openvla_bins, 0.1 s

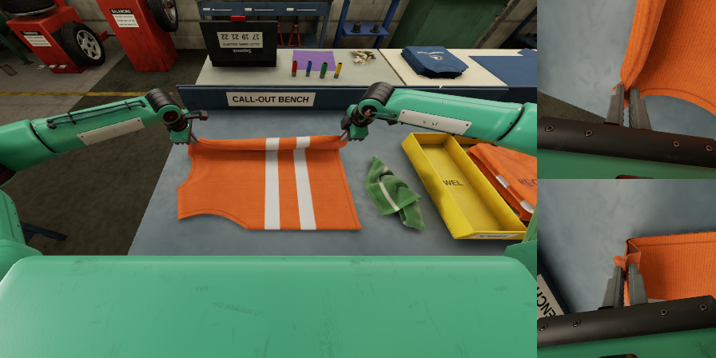R 293 -164 691, 0 24 97, 0 97 -24, 8. L -298 -154 709, -1 24 97, 0 97 -24, 7. Base. Head 0 56. Camera 1397, 0 -56 -83

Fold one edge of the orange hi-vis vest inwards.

128 128 128 128 128 128 14 128 128 128 128 128 128 0 128 128 128 128 128
